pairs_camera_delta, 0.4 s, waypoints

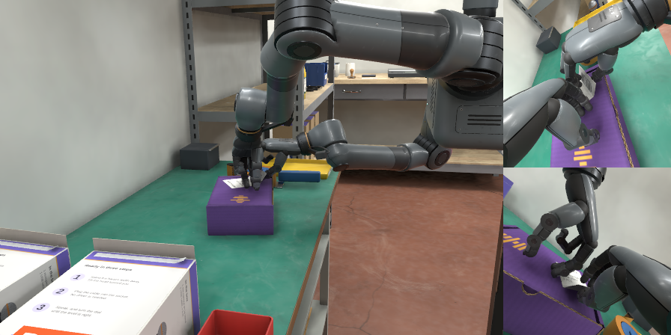R 17 16 1235, -53 79 29, -84 -54 -5, 12, tips 18 33 123, 25 62 124, 6 62 125, -13 41 66. L 5 41 1155, 8 99 8, 26 6 -96, 35, tips 17 -21 123, 26 -72 124, 6 -72 124, -13 -40 66. Base. Camera 1199, -3 -96 -27

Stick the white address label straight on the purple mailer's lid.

R: position x=+0 y=+0 z=+1 rotation rx=-0.1 ry=+0.1 rz=-0.2 grip=+12 thumb thumb_x=-1 thumb_y=-13 thumb_z=+2 index index_x=+0 index_y=+0 index_z=+0 middle middle_x=+0 middle_y=+0 middle_z=+0 ring ring_x=+0 ring_y=+0 ring_z=+0 | L: position x=-1 y=-7 z=-8 rotation rx=-0.2 ry=-0.2 rz=-0.2 grip=-1 thumb thumb_x=+0 thumb_y=+0 thumb_z=+0 index index_x=+0 index_y=+0 index_z=+0 middle middle_x=+0 middle_y=+0 middle_z=+1 ring ring_x=+0 ring_y=+0 ring_z=+1 | base forward=+0 left=+0 turn_left=+0.0
